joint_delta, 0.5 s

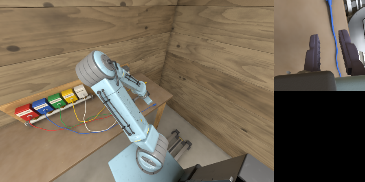R joints -26 36 -65 139 33 17 25, 348 -221 94, -4 -44 -90, -99 10 -1, 27. Torso joints 493. Base. Camera 6 136 665, 58 -43 -69, -60 -80 0

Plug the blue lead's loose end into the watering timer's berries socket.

R580495578516541431488500 B500500500
